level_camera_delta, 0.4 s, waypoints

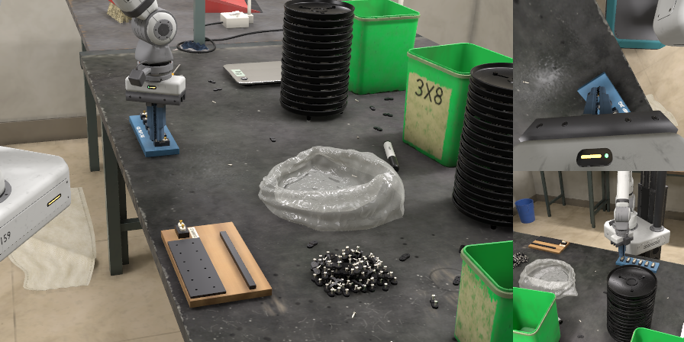R -185 581 1438, 0 100 0, -98 0 19, 4. Camera 1385, 1 42 91, 100 -3 0

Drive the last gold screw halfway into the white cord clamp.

R498502501500535500497
